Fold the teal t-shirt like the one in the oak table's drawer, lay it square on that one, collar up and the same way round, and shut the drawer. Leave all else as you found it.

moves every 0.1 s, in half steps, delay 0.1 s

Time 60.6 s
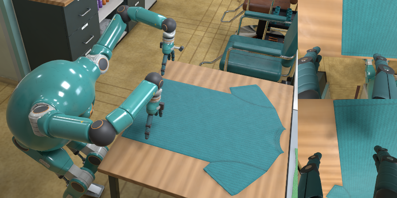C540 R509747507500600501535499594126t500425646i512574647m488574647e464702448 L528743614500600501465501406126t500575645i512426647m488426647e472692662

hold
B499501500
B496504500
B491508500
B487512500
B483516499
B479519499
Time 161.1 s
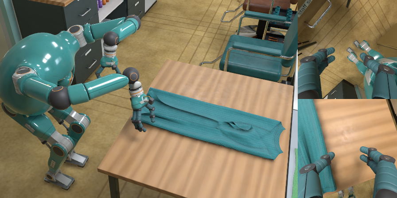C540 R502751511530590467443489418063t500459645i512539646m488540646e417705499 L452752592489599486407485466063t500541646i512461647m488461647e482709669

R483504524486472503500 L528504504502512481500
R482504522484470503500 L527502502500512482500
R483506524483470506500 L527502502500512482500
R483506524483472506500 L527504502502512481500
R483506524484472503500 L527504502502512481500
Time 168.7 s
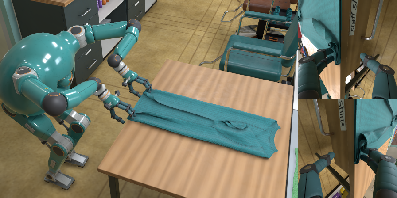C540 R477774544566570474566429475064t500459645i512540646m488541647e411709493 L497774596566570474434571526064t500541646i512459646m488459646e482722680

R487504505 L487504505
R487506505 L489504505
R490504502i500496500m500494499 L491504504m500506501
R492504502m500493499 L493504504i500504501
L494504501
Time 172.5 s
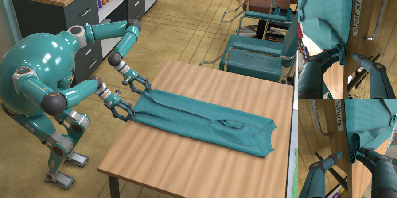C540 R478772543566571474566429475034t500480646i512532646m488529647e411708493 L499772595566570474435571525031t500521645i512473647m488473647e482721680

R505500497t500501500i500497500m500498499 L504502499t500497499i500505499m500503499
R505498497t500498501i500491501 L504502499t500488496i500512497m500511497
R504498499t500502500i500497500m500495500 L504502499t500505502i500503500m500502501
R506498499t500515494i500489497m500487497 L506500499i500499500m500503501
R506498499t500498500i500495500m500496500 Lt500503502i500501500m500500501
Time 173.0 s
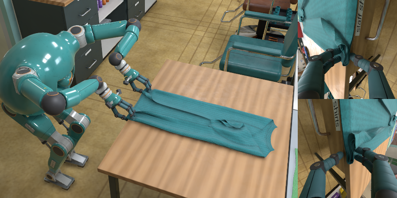C540 R479771543566571474566429475023t500484645i512525646m488524646e411707493 L500771594566570474434571525019t500514644i512478646m488478646e482720680

R503498497m500496501 L506502499t500494499i500505499m500504499
R503500497i500498501m500502501 Lt500492498i500506499
Rt500503500i500498500m500498500 Lt500499500i500501500m500502500
Rt500508498i500497498m500496498 Lt500506501i500503501m500503501
Rt500498501i500498500m500497500 Lt500507500m500504500
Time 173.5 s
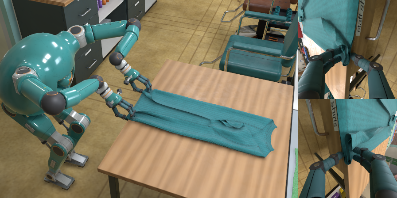C540 R480771542566571474566430474021t500482645i512521646m488521647e411707493 L500771594566571474434571526019t500515645i512479646m488478646e482720680

Lt500507501i500504500m500505500
Rt500493502i500498501 Lt500502500
Rt500497500m500498500 Lt500499500
R500504500t500505500i500495500m500495500 L502504502t500495500i500507500m500507500
R498502500i500495500 L500502502t500495500i500506500
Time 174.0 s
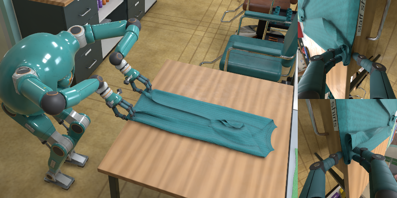C540 R480770542566571474566429475023t500480646i512520647m488520647e411707493 L500771594566570474434571525024t500521646i512481647m488480647e482720680

R496500501i500494500m500494500 L497502503t500495500i500507499m500507499
R494500501t500506499i500493499m500493499 L495502503t500499500i500508499m500502499
R493500504t500506500i500493499m500493499 L493500504t500501500i500508499
R493500504t500505500i500493499m500493499 L493500504t500499500i500503499m500503499
R493500504t500505500i500493499m500493499 L495500503t500490497i500509496m500510497
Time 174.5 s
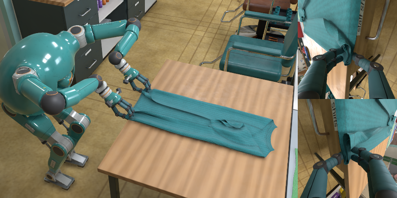C540 R479770543566571474566429475009t500489646i512516647m488515647e410707493 L499770595566570474434571525016t500517646i512485648m488483647e482720680

R492500502t500505500i500493499m500493499 L495498503t500480491i500516492m500517493
R494500501t500506500i500493499m500492499 L495498503t500474486i500523489m500523490
R494500501t500506500i500492499m500492499 L495500503
Rt500506500i500492499m500497499
R498502500t500506497i500493497m500492497
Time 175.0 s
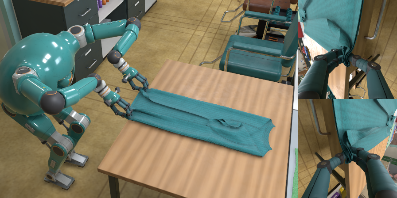C540 R478769543566571474566429475002t500493647i512512648m488513649e410706493 L498769595566571474434571526000t500507642i512490645m488490645e482719680

Rt500517491i500484493m500483493
Rt500526484i500477489m500475489
Rt500529481i500474487m500472486
R498504500i500475488m500473487 L500502500
Rt500527482
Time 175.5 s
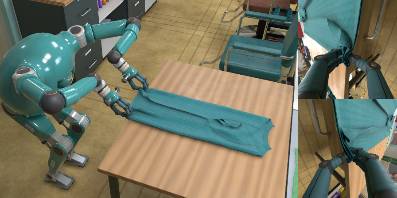C540 R477769543566571474566429475000t500497646i512510647m488510648e410706493 L498769595566571474434571526000t500507642i512490645m488490645e482719680

hold
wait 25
R487500505501500504500 L489496505500500502500
R475496509503500505500 L477492509501500506500
R472490512503500505500 L472488512501500506500
R470486513501500506500 L472484512503500505500
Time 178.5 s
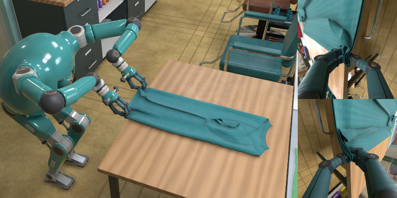C540 R475768544564572475567431474000t500497646i512510647m488510648e409705493 L495768596565572475433569526000t500507642i512490645m488491645e482718681

R470484513501500506500 L472484512503500505500
R470484513503500505500 L470482513501500506500
R468482513503500505500 L470480513502500508500
R468480513504500507500 L470478513504500507500
R470478513504500507500e491476506 L470478513504500507500
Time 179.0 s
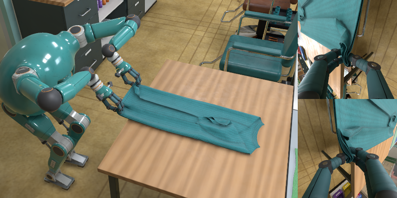C540 R466764548561576476571435473000t500497646i512510647m488510648e408702493 L487763600560576476429565527000t500507642i512490645m488491645e481715682

R472474512503500505500 L472474512504500507500
R472474512503500505500 L472472512504500507500
R472472512501500506500 L472470510
R472466512501500506500 L474468510501500504500e492472502
R472464512501500506500 L474464512501500506500e489466505
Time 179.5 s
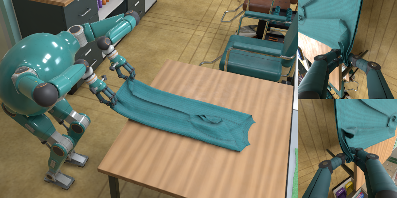C540 R458757551556580479574440471000t500497646i512510647m488510648e405696493 L479756603556580478426560529000t500507642i512490645m488491645e480709682

R474462512501500506500 L472460512503500505500e490468500
R474460512 L474460510503500505500
R475458509503500503500 L475458509501500506500
R477456509503500505500 L477456509501500506500
R479454509501502506500 L479456509
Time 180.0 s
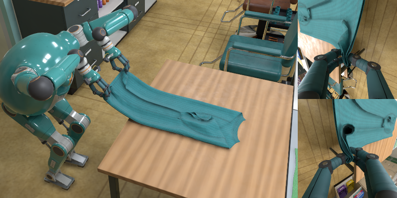C540 R451746555553583480577444470000t500497645i512510647m488510648e401689494 L471746607552583479423556530000t500507642i512490645m488491645e477701683

R481456508501502504500e497490503 L481456508503500503500
R483456508 L481456508
R483458508 L483458506500500500500
R483458508499500496500 L483458506497500497500
R485458507499500494500 L485458507497500495500
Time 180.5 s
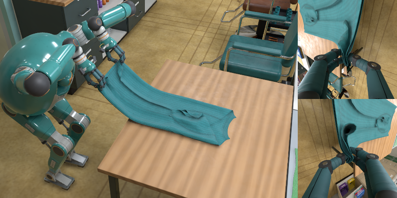C540 R445734557550584480578446469000t500497645i512510647m488510648e398685495 L466734609550584480422554531000t500507642i512490645m488491645e475694683

R487458505497500495500e495488507 L487458507498500492500
R487458505497500495500e504494507 L487458507499500494500e486472501
R487458505497500495500 L487458505499500494500
R489460506499500494500 L487460505497500495500
R489460506498500492500 L489462505497500495500
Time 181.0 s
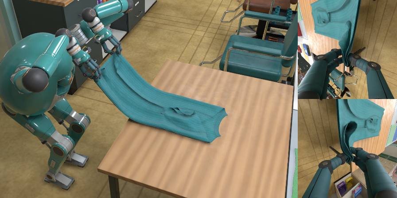C540 R441722558555581479575441471000t500497645i512510647m488510648e397681497 L462722611555581478425559529000t500507642i512490645m488491645e471688684

R491460504497500495500 L491460504499500494500
R491462504497500495500 L491460504499500494500
R493464504499500494500 L493464504499500494500
R495464503499500494500 L495466503499498494500
R494466501497500497500 L494466501497498497500
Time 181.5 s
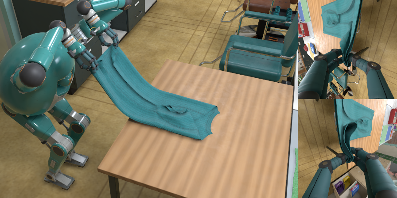C540 R439711560560577477571436472000t500497645i512510647m488510648e394676500 L460710612560577477429564528000t500507642i512490645m488491645e468682683

R494468501497500497500 L494468501497500497500
R496472501499500496500 L497472503499500496500e489486505
R498484500e491492504 L498484500
R500494500 L500494500500500498500
hold
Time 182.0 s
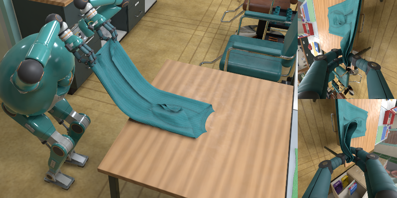C540 R438704560562575476570434473000t500497645i512510647m488510648e393674501 L459704612562575476430566527000t500507642i512490645m488491645e466679683

hold
hold
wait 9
R495498503 L494498501500500502500
R489498505 L489498505
R485498505 L485498505500500502500
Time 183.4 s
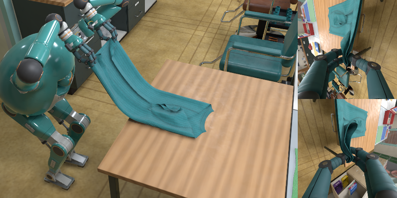C540 R438704560562575476570434473000t500497645i512510647m488510648e393674501 L459704612562575476430566527000t500507642i512490645m488491645e466679683

R483496506500500502500 L483498508
R483496508 L481498508502500502500
R483496508500502502500 L483498508503500503500
R483498506500502502500 L485498505
R487498505500500502500 L487498505
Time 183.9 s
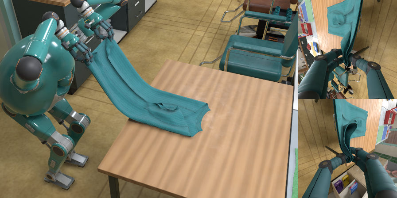C540 R433703562561576476570434472000t500497645i512510647m488510648e392672502 L454703614560576477429565528000t500507642i512490645m488491645e465677683

R493498504
hold
L500500500
hold
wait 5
B502500500
